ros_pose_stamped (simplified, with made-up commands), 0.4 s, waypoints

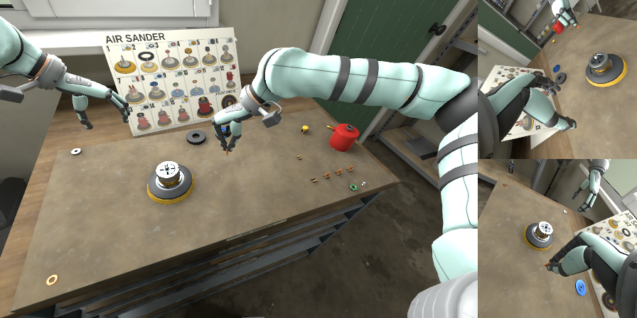R 508 -147 149, -14 3 -99, 59 80 -6, 0, tips 12 31 105, 14 42 105, 5 38 53. L 649 100 166, 0 0 -100, -17 99 0, 62, tips 12 -2 105, 20 -76 105, 5 -77 106. Base. Head -21 36. Camera 195 -32 477, 60 -29 -74, -35 -93 8
right_pose: {position: {x: 0.5076, y: -0.1468, z: 0.1493}, orientation: {x: -0.314, y: -0.947, z: 0.006, w: 0.069}}
right_gripper: {position: 0.0000}
right_thumb: {thumb_x: 0.0123, thumb_y: 0.0312, thumb_z: 0.1047}
right_index: {index_x: 0.0145, index_y: 0.0416, index_z: 0.1050}
right_middle: {middle_x: 0.0051, middle_y: 0.0378, middle_z: 0.0531}
left_pose: {position: {x: 0.6492, y: 0.1004, z: 0.1656}, orientation: {x: 0.086, y: -0.996, z: -0.001, w: 0.001}}
left_gripper: {position: 0.0621}
left_thumb: {thumb_x: 0.0123, thumb_y: -0.0017, thumb_z: 0.1046}
left_index: {index_x: 0.0204, index_y: -0.0760, index_z: 0.1054}
left_middle: {middle_x: 0.0053, middle_y: -0.0768, middle_z: 0.1057}
base: {forward: 0.0000, left: 0.0000, turn_left: 0.000}
head: {pan: -0.369, tilt: 0.621}

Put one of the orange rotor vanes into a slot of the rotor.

right_pose: {position: {x: 0.5347, y: -0.0624, z: 0.1529}, orientation: {x: -0.175, y: -0.980, z: 0.029, w: 0.090}}
right_thumb: {thumb_x: 0.0153, thumb_y: 0.0432, thumb_z: 0.1007}
right_index: {index_x: 0.0145, index_y: 0.0375, index_z: 0.1029}
right_middle: {middle_x: 0.0051, middle_y: 0.0378, middle_z: 0.0530}
left_pose: {position: {x: 0.6492, y: 0.1005, z: 0.1657}, orientation: {x: 0.086, y: -0.996, z: -0.001, w: 0.002}}
left_gripper: {position: 0.0623}
left_index: {index_x: 0.0204, index_y: -0.0762, index_z: 0.1053}
left_middle: {middle_x: 0.0053, middle_y: -0.0770, middle_z: 0.1057}
base: {forward: 0.0000, left: 0.0001, turn_left: 0.000}
